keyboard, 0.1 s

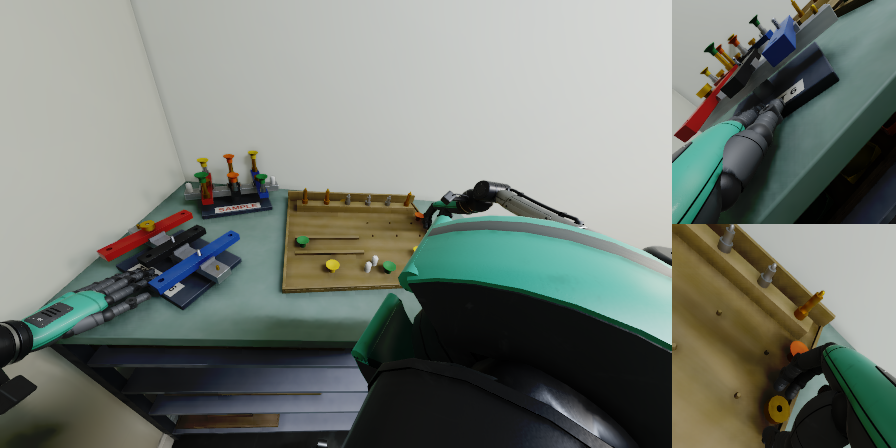R 366 409 584, -1 100 -1, -23 0 97, 36, tips 15 21 124, 24 72 125, 6 73 126, -10 40 66, -21 39 59. L -381 472 245, 5 95 32, -26 32 -91, 30, tips 55 -104 74, 27 -144 96, 5 -154 102, -18 -145 97, -40 -121 88. Base. Head -55 31. Camera 1301, 7 58 81, 99 -11 0

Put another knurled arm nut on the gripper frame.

R> f1 x1 L> x4 index -1 2 2
